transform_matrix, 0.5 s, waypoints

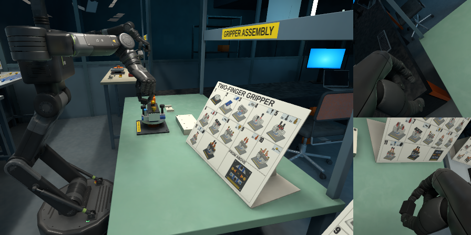R 453 -408 207, -14 -3 -99, 82 -56 -10, 11, tips 15 29 124, 15 64 125, 7 46 63, -10 42 56, -22 42 51. L 509 424 327, 0 1 -100, -100 0 0, 17, tips 15 -24 124, 16 -69 126, 7 -43 74, -10 -40 66, -21 -39 60. Base. Camera 422 -1213 429, 19 92 -35, 98 -20 0
right matrix: 0.551 0.823 -0.137 0.453 0.828 -0.560 -0.033 -0.408 -0.104 -0.095 -0.990 0.207; gripper: 0.011; thumb: 0.015 0.029 0.124; index: 0.015 0.064 0.125; middle: 0.007 0.046 0.063; ring: -0.010 0.042 0.056; little: -0.022 0.042 0.051
left matrix: 0.001 -1.000 0.004 0.509 -1.000 -0.001 0.007 0.424 -0.007 -0.004 -1.000 0.327; gripper: 0.017; thumb: 0.015 -0.024 0.124; index: 0.016 -0.069 0.126; middle: 0.007 -0.043 0.074; ring: -0.010 -0.040 0.066; little: -0.021 -0.039 0.060
base: 0.000 0.000 0.000

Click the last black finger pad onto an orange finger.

right matrix: 0.125 0.984 -0.127 0.492 0.991 -0.129 -0.024 -0.284 -0.040 -0.123 -0.992 0.228; gripper: 0.000; thumb: 0.016 0.042 0.120; index: 0.017 0.050 0.121; middle: 0.006 0.046 0.062; ring: -0.010 0.042 0.057; little: -0.021 0.042 0.050
left matrix: 0.001 -1.000 0.004 0.510 -1.000 -0.001 0.005 0.425 -0.005 -0.004 -1.000 0.327; thumb: 0.016 -0.024 0.124; middle: 0.007 -0.043 0.073; ring: -0.010 -0.040 0.065
